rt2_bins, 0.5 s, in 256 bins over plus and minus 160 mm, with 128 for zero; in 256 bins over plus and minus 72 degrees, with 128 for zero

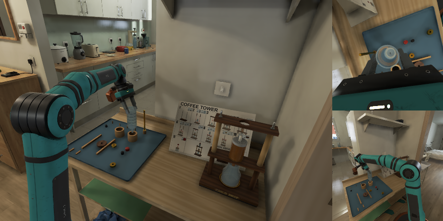R 709 -143 216, -21 -37 -91, -87 49 0, 57. Base. Camera -217 -338 676, 90 -1 -44, 1 -100 4

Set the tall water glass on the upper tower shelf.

0 99 72 184 128 127 128 145 128 128 128
